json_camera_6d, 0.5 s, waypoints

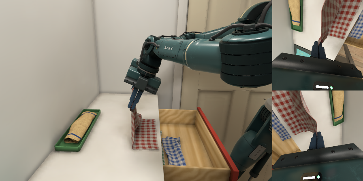R -6 -14 832, -38 86 35, -92 -40 -1, 2. L -14 50 633, -37 87 33, 92 39 2, 2. Base. Camera 1208, 0 -95 -32
{"right": {"position": [-0.006, -0.014, 0.832], "rotation": [-0.129, 0.321, -0.938, -0.915, -0.403, -0.012], "gripper": 0.002}, "left": {"position": [-0.014, 0.050, 0.633], "rotation": [0.109, -0.309, 0.945, 0.921, 0.388, 0.020], "gripper": 0.002}, "base": [0.000, 0.000, 0.000]}

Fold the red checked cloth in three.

{"right": {"position": [0.025, 0.000, 0.832], "rotation": [-0.134, 0.321, -0.938, -0.912, -0.411, -0.010], "gripper": 0.000}, "left": {"position": [0.022, 0.064, 0.634], "rotation": [0.110, -0.312, 0.944, 0.917, 0.399, 0.025], "gripper": 0.000}, "base": [-0.001, 0.000, 0.000]}
